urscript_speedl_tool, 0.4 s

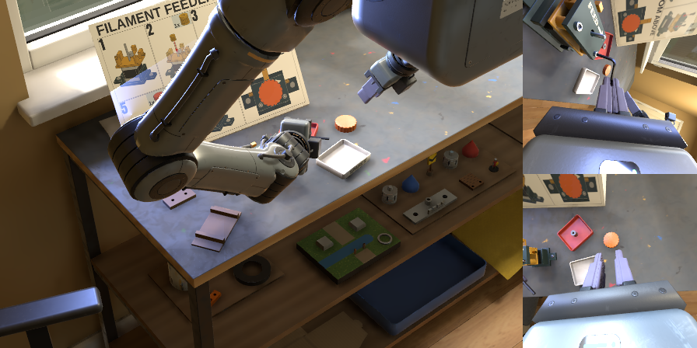R 199 1023 1424, -36 84 40, 74 0 67, 22. L 58 1032 1294, 19 48 86, 9 -88 47, 3. Base. Camera 1148, -1 66 76, 100 2 0

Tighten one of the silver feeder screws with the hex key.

speedl(in_tool([0.000, 0.000, 0.000, 0.00, 0.00, 0.00]), a=5) # right
rq_move(196) # right
speedl(in_tool([-0.002, -0.002, -0.003, 0.00, -0.04, 0.04]), a=5) # left
rq_move(254) # left
set_base([0.000, 0.000, 0.000])
